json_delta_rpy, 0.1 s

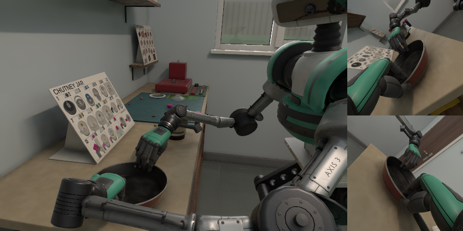R 521 47 837, 26 34 -90, 21 90 39, 0, tips 15 41 124, 20 53 126, 4 52 125, -13 55 121, -27 53 108. L 554 254 839, 15 -35 -92, 7 94 -34, 0, tips 16 -41 124, 23 -53 126, 3 -53 125, -11 -55 120, -27 -58 109. Base. Camera 339 709 1244, 15 -94 -32, -99 -17 3

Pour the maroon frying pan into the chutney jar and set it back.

{}
